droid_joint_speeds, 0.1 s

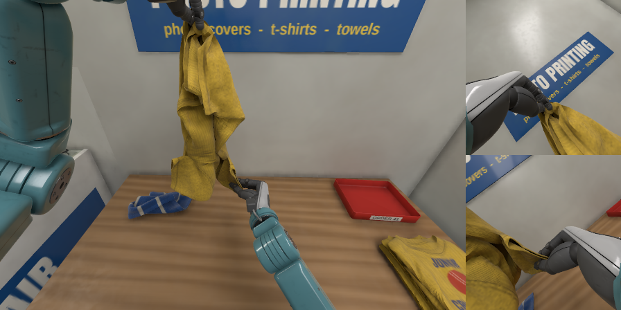R joints 20 2 -34 111 -28 -47 117, 563 -8 235, 66 73 -17, 75 -67 0, 0, tips 15 38 125, 22 49 125, 4 46 125. L joints 93 14 -31 111 28 -91 35, 532 59 622, 72 -26 -64, -60 22 -77, 0, tips 6 -49 121, 20 -41 121, 4 -64 126. Torso joints 328. Base. Head 0 33. Camera 150 0 604, 84 0 -55, 0 -100 0

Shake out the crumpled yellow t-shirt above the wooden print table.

[0.30, 0.49, -0.20, 0.23, 0.28, -0.28, 0.11, 1.00, 0.000, 0.000, 0.000, 0.000, 0.000, 0.000, 0.000, 0.000, 0.000, -0.22, 0.17, 0.09, 0.18, 0.10, -0.01, -0.02, 1.00, 0.000, 0.000, 0.000, 0.000, 0.000, 0.000, 0.000, 0.000, 0.000, 0.008, 0.000, 0.000, 0.00, 0.00, 0.00]
